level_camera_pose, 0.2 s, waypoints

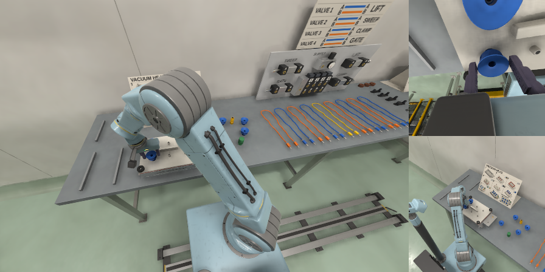R -270 529 345, -1 100 0, 96 1 26, 52. Base. Camera 624, 0 75 66, 100 0 0
R432632336499600500596501526052 B500500500

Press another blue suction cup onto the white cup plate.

R433627336500600500596500526052 B500501500
